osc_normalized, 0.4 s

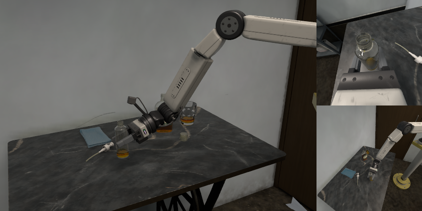R 738 75 113, 66 67 -34, 69 -72 -6, 36. Camera 346 824 527, 31 -89 -33, -95 -32 -1

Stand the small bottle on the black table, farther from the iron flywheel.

[0.105, 0.215, -0.256, -0.052, -0.055, 0.025, 0.01]
